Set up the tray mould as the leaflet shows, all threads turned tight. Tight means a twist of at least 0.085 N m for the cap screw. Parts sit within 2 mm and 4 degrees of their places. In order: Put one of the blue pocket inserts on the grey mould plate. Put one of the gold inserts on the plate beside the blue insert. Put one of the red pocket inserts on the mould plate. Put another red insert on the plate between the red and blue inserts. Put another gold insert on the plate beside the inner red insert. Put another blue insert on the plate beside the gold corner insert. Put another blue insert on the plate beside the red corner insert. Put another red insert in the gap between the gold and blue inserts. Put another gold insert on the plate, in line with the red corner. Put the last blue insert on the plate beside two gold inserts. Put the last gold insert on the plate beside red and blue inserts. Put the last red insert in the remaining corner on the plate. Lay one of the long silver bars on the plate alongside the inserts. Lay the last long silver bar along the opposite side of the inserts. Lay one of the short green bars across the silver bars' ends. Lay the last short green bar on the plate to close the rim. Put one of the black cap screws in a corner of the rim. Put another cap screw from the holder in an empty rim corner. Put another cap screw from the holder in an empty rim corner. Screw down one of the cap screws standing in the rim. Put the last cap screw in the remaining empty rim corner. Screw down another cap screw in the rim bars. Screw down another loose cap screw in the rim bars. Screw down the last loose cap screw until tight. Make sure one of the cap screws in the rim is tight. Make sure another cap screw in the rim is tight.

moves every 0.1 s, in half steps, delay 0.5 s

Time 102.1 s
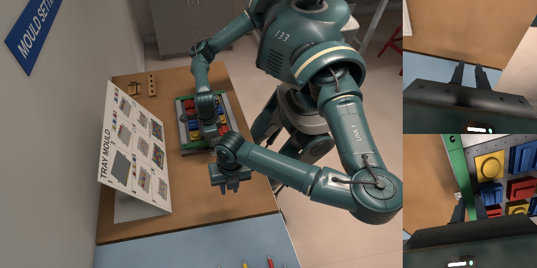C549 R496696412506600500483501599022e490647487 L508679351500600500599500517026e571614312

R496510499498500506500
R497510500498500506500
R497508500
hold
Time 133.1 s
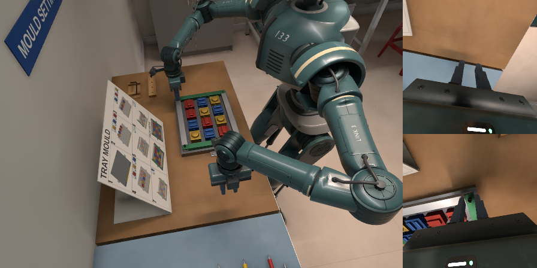C549 R460693477500600499483501599022e494630544 L508679351500600500599500517026e571614312

R498470499
R500486500
hold
hold
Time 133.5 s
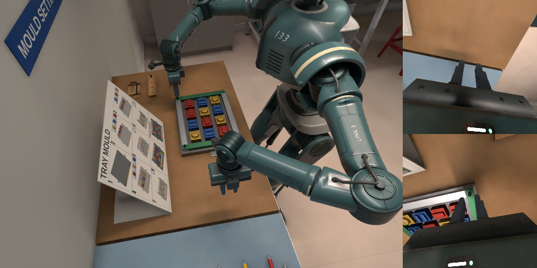C549 R460685477499600499483500599022e493626545 L508679351500600500599500517026e571614312

hold
B498498502
B494492507
B489486514
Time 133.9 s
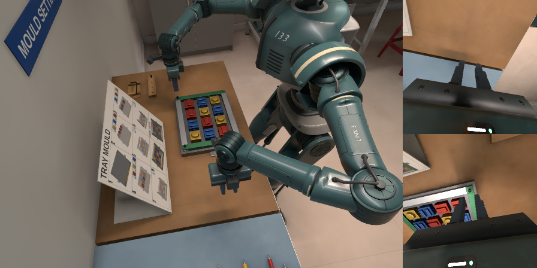C549 R460681477499600499483500599022e493625545 L508679351500600500599500517026e571614312

B485480519
B481475524
B478471527
B475467530
B474466532
B474466533
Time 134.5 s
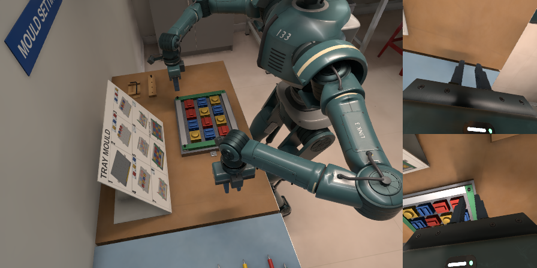C549 R462681478499600500480500598022e493625548 L514679354500600500598500519026e580614318

B475466532
B476467531
B478471528
B481475524
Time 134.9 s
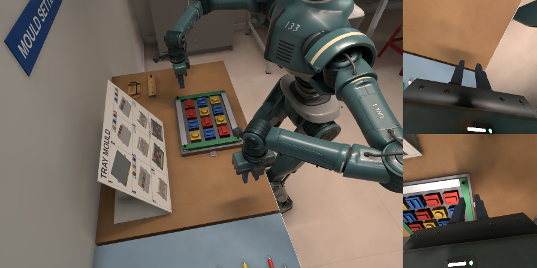C549 R467681483499600500472500596022e492625556 L530679364500600500596500528026e600614334

B485480518
B489486513
B494492508
hold
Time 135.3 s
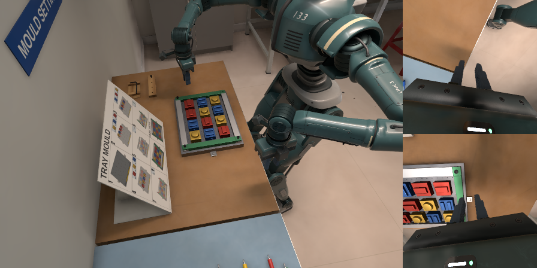C549 R473681489499600499463500593022e490625563 L547679377500600500593500537026e619614353

hold
hold
hold
hold
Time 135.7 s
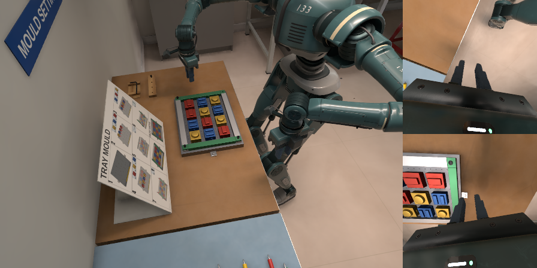C549 R476681492500600499458501591022e489625567 L555679384500600500591500542026e627614362

R483504512500498500500 L487504513500464500496
R460508524500494500500 L472508526500428500500
R439512538500492500500 L465510531500412500500
R427516547500490500500 L467510532500410500500
